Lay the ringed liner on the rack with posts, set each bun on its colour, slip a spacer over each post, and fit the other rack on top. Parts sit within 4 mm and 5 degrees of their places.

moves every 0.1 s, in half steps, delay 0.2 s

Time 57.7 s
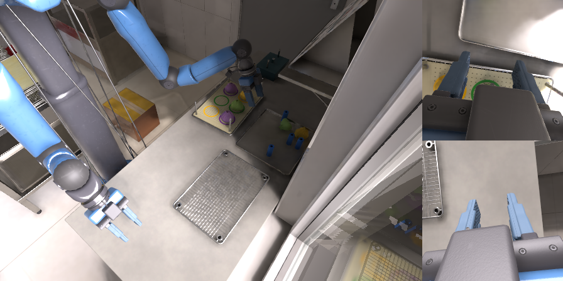C552 R447676309548582468443501418042e368671371 L553685449535590476444500417064e459664464

L599498442484500475500
L597500443482500473500
L592510447487500480500
L584516452493500490500
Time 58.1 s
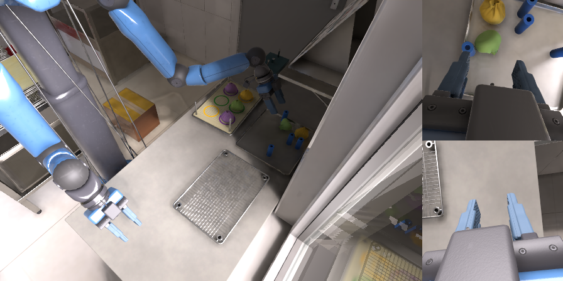C552 R447676309548582468443501418042e368671371 L575683437550579466443500417064e469659462

L561522465497500495500
L536526481497500495500
L514518493
hold
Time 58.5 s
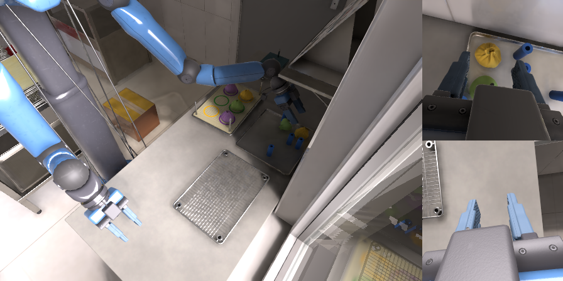C552 R447676309548582468443501418042e368671372 L592686426557572460443500418064e480652458

hold
hold
hold
hold
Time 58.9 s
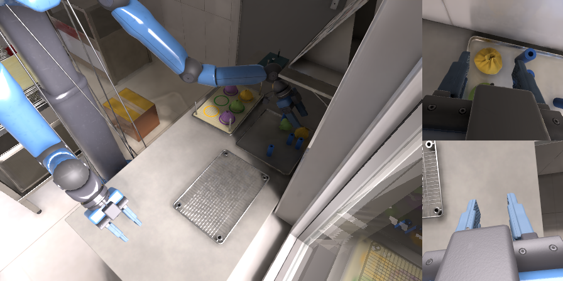C552 R447676309548582468443501418042e368671371 L594689425558571460443500418064e481651458

L500502500
hold
L500500500
hold
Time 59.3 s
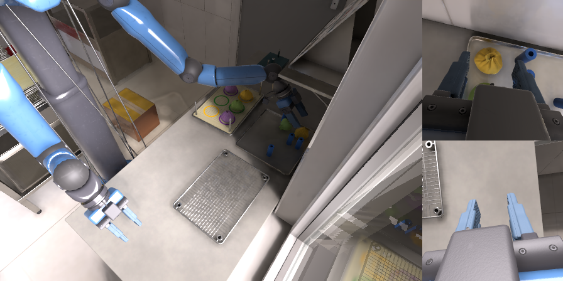C552 R447676309548582468443501418042e368671371 L594689425558571460443500418064e481651458

hold
L509520496502498499500
L519542490
L523554485
L523556485500500500497
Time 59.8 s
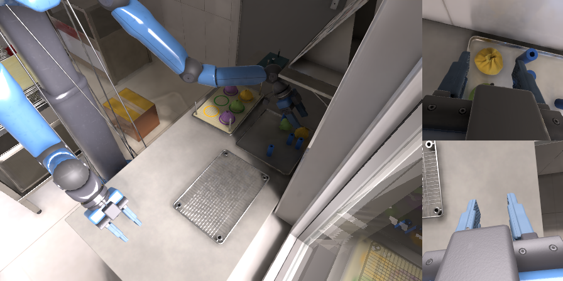C552 R447676309548582468443501418042e368671371 L595691425558571460444500417064e482650458

L518544488
L513528494
L505512497
L500502500500500500497
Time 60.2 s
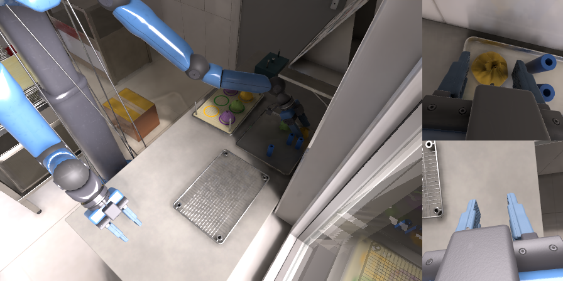C552 R447676309548582468443501418042e368671371 L600702422559571461444500417064e488644456

hold
L498500501500500500497
L500500500
L500500500500500500497
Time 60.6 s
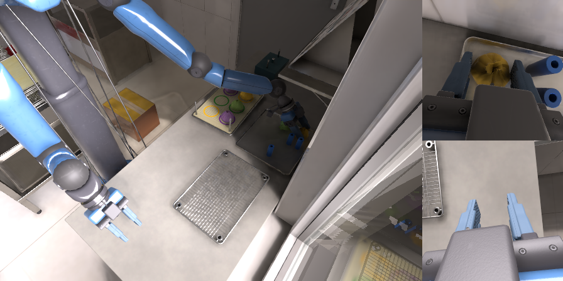C552 R447676309548582468443501418042e368671371 L601704421559571461444500417058e490642455

L498496501
L492476505
L485452514
L484436534500500500497
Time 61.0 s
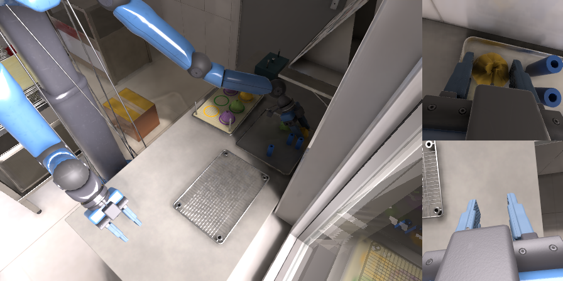C552 R447676309548582468443501418042e368671371 L601704421559571461444500417054e489643455

L491428556500500500496
L510440577500500500508
L520460589
L492474586500500500508
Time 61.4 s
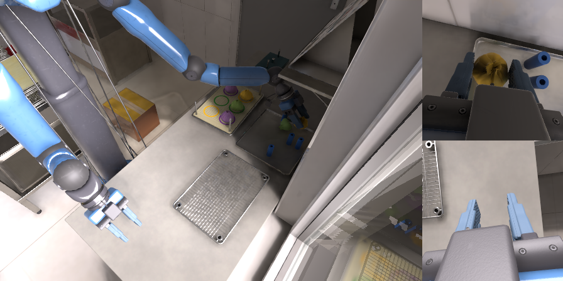C552 R447676309548582468443501418042e368671371 L598691429559571461444501417051e484648459

L450482573
L418490549
L399496528
L392500514500500500497
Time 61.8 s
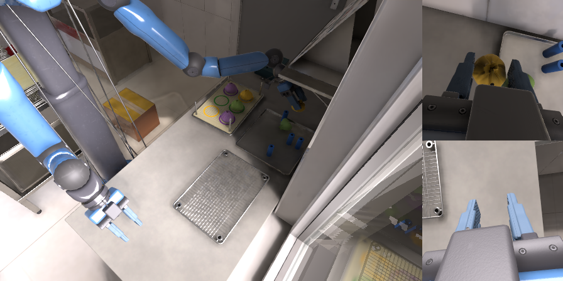C552 R447676309548582468443501418042e368671371 L596685447559571461444501417050e481651467

L390500508500502500500
L391498502498506501497
L392494499498512501500
L390490496500522500497
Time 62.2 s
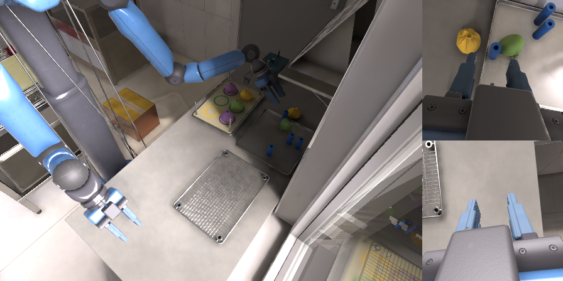C552 R447676309548582468443501418042e368671371 L573684451559571461444501417046e461663468

L389486492500530500500
L394484488498534501497
L399484488499536503500
L408492491501538502497
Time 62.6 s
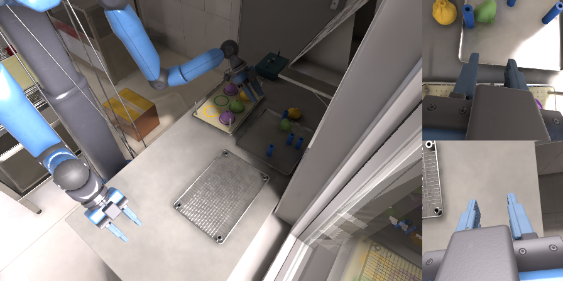C552 R447676309548582468443501418042e368671371 L549681451553571453432501426040e444669468

L413502495500538500500
L407514501498534501497
L400528508498532501500
L402544514500530500497
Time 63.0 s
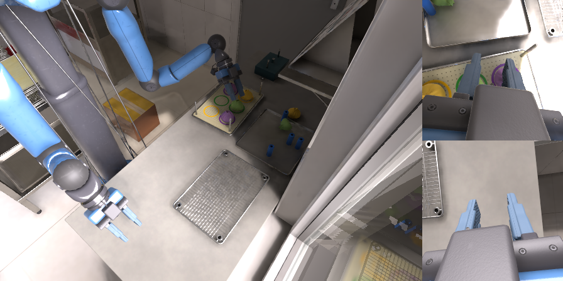C552 R447676309548582468443501418042e368671371 L528680449538571441415501447034e435671467

L414552518501526502500
L436548516499520503497
L462536511498514501500
L483520507500508500497
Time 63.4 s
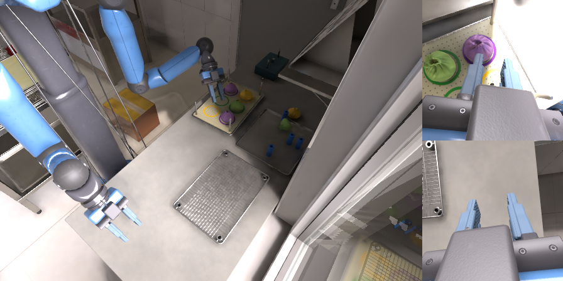C552 R447676309548582468443501418042e368671371 L508688452524571434406501467028e423671464

hold
L500500500501500502497
hold
L500500500500500500497
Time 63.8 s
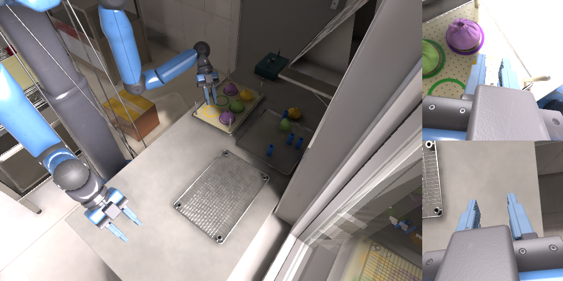C552 R447676309548582468443501418042e368671371 L502693454519571432404500473022e420671463

hold
L500500500500500500497
hold
L500498500500500500497
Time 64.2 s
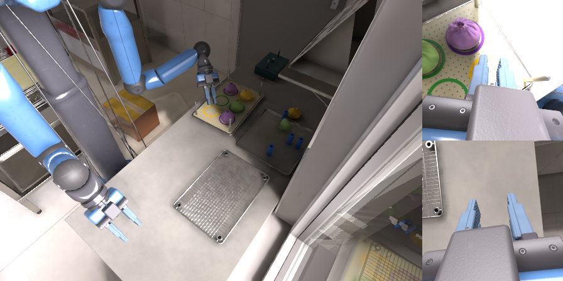C552 R447676309548582468443501418042e368671371 L502693454519571432404500473016e420671463

hold
L498500501500500500497
hold
L500498500500500500497
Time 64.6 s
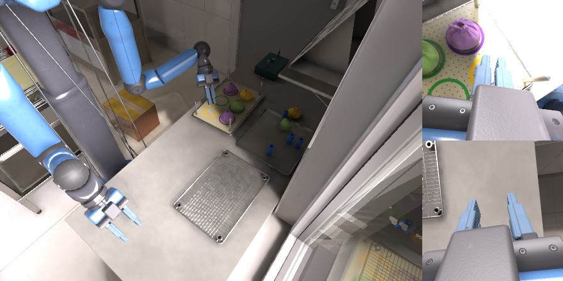C552 R447676309548582468443501418042e368671371 L502693454519571432404500473010e420671463

L503480501501494502500
L508454502501488502500
L527434501502482503500
L550420503504476507540
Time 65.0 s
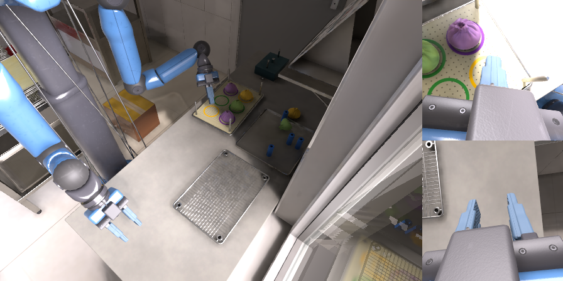C552 R447676309548582468443501418042e368671371 L503691454520571433404500471000e420671463

L573428505504472507540
L588448507504470507540
L581470507504468507540
L567484507504466507540
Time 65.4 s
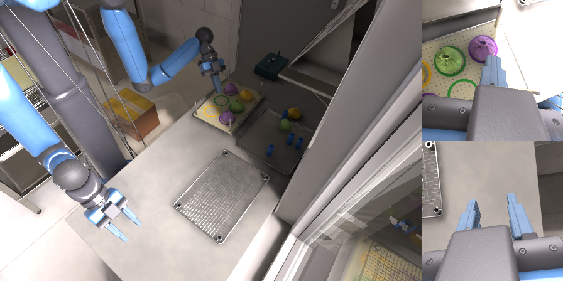C552 R447676309548582468443501418042e368671371 L513676455528574439411497455000e431671467

L559492506504464507540
L559494506505462508527
L572498508507462507500
L588500509507464507500
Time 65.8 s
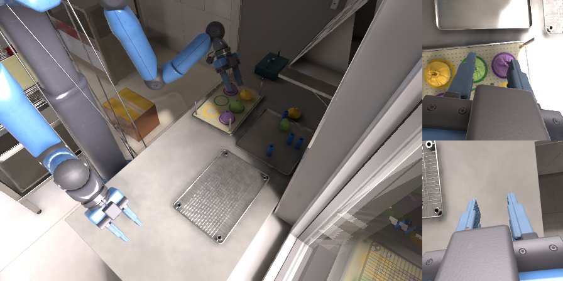C552 R447676309548582468443501418042e368671371 L529671456538578450425494434055e442669469

L598502510504464507500
L598502510504464507500
L585502509507462507500
L568502508507462507500
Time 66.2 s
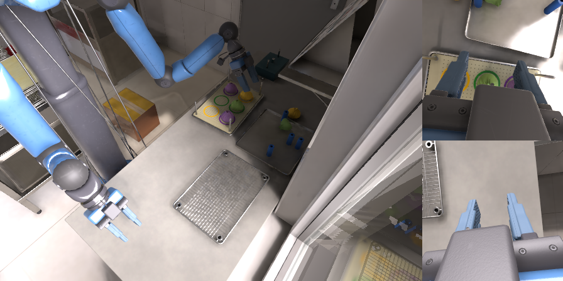C552 R447676309548582468443501418042e368671371 L547671458545582466447494415068e454666469

L556504509505464508500
L553508508505464508500
L563518509506466506500
L579532508506470506500
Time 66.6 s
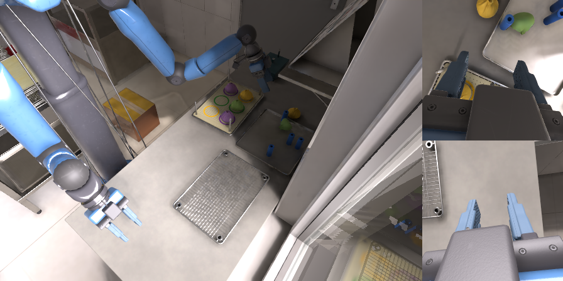C552 R447676309548582468443501418042e368671371 L564672460547587482473495404068e467661467

L579552508504472507500
L568572505503474505500
L542572506504478502500
L518556505504484502500
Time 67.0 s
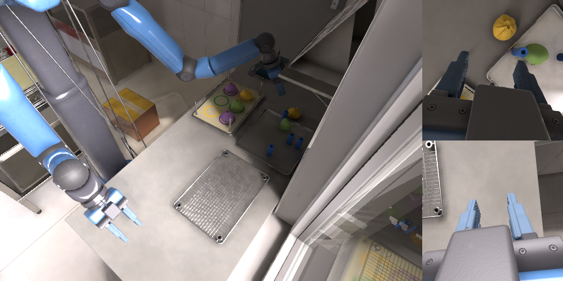C552 R447676309548582468443501418042e368671371 L579679462544590497498498400068e478653464

L502534503
L498512501500498500500
hold
hold
